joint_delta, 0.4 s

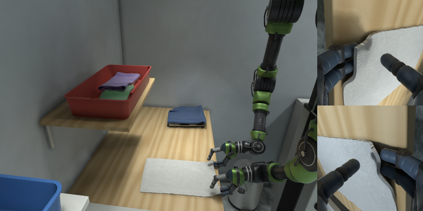R joints -79 -20 62 -91 -80 -40, 306 -115 35, 69 0 -73, -73 7 -68, 26, tips 0 -22 145, 12 21 146, -12 21 146. L joints -82 -16 60 -89 -81 -43, 306 81 36, 69 1 -73, 73 6 69, 27, tips 0 22 145, 12 -21 146, -12 -21 146. Torso joints 810. Base. Camera 465 837 806, 13 -89 -43, -99 -14 0

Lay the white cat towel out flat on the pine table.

R442496506543461499499t500500500i500500500m500500500 L454496501533468504500t500500500i500500500m500500500 B500500500
